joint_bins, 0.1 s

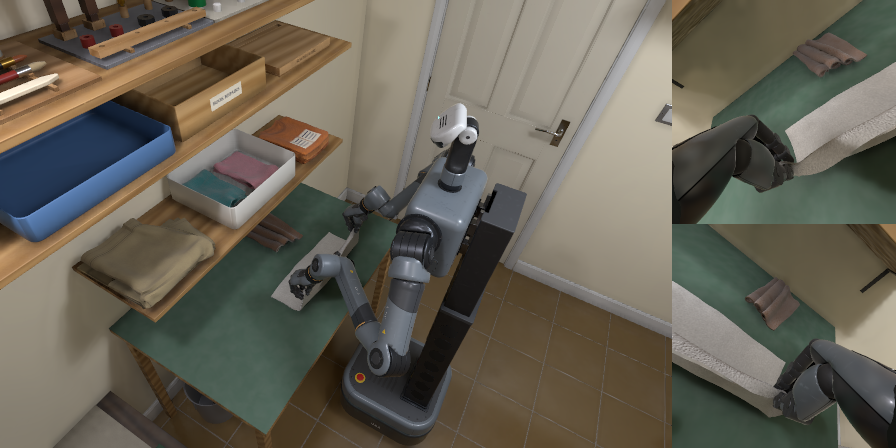R joints 12 58 -64 135 5 -81 84, 378 -136 127, -14 1 -99, 98 -11 -14, 0, tips 16 34 123, 24 49 124, 6 49 125, -13 48 121. L joints -17 47 -29 135 8 -72 50, 383 228 128, -15 -2 -99, -99 -6 15, 0, tips 16 -41 123, 24 -57 125, 6 -56 125, -13 -48 121. Torso joints 747. Base. Camera -58 998 1365, 29 -64 -71, -88 -47 7

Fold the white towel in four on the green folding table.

128 128 128 128 128 128 128 0 128 128 128 128 128 128 128 128 128 128 128 128 128 128 128 128 128 128 128 0 128 128 128 128 128 128 128 128 128 128 128 128 128 128 128 128
